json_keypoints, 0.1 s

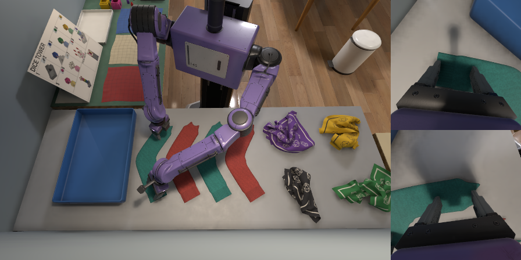R 420 -109 797, 0 0 -100, -99 12 0, 71. L 693 -14 800, 33 -26 -91, -62 -78 0, 71. Base. Camera 746 230 1757, -38 -18 -91, -40 91 -1
{"right": {"points": [420.5, -109.4, 917.4, 465.6, -115.0, 797.4, 375.3, -103.9, 797.4]}, "left": {"points": [653.8, 17.8, 909.1, 664.8, -49.5, 800.4, 721.7, 21.6, 800.2]}, "base": [0.0, 0.0, 0.000]}

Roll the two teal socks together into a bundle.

{"right": {"points": [420.5, -109.4, 916.8, 465.6, -114.9, 796.8, 375.3, -103.9, 796.8]}, "left": {"points": [653.8, 17.9, 908.8, 665.8, -48.3, 800.1, 720.8, 20.5, 799.9]}}
